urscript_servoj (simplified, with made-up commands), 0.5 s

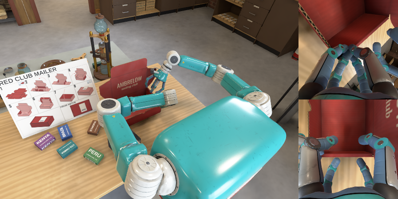R joints 65 42 -48 88 -88 76 -82, 519 -95 120, 3 55 -84, 70 -61 -38, 54, tips 0 -33 123, 34 0 123, 0 34 123, -34 0 123. L joints 83 14 -79 101 -139 81 130, 440 -97 81, 57 -25 -78, 78 44 44, 0, tips 0 9 126, 8 0 126, 0 3 119, -10 0 124. Torso joints 392. Base. Camera -119 420 861, 55 -43 -71, -55 -83 8
right: servoj([1.1378, 0.7346, -0.8313, 1.5418, -1.5324, 1.3263, -1.4308])
right: rq_move(145)
right: set_thumb([0.000, -0.033, 0.123])
right: set_index([0.034, 0.000, 0.123])
right: set_middle([0.000, 0.034, 0.123])
right: set_ring([-0.034, 0.000, 0.123])
left: servoj([1.4530, 0.2424, -1.3703, 1.7675, -2.4309, 1.4175, 2.2609])
left: rq_move(255)
left: set_thumb([0.000, 0.009, 0.126])
left: set_index([0.008, 0.000, 0.126])
left: set_middle([0.000, 0.003, 0.119])
left: set_ring([-0.010, 0.000, 0.124])
set_torso([0.392])
set_base([0.000, 0.000, 0.0000])

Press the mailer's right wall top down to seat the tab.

right: servoj([0.8437, 0.6315, -0.5841, 1.4597, -1.2665, 1.0682, -1.8026])
right: set_thumb([0.000, -0.034, 0.123])
right: set_index([0.033, 0.000, 0.123])
right: set_middle([0.000, 0.035, 0.123])
right: set_ring([-0.033, 0.000, 0.123])
left: servoj([1.4413, 0.2371, -1.3843, 1.7498, -2.4324, 1.4063, 2.2584])
left: set_thumb([0.000, -0.004, 0.120])
left: set_index([-0.006, 0.000, 0.118])
left: set_middle([0.000, 0.005, 0.119])
left: set_ring([0.002, 0.000, 0.119])
set_base([0.000, 0.000, 0.0001])
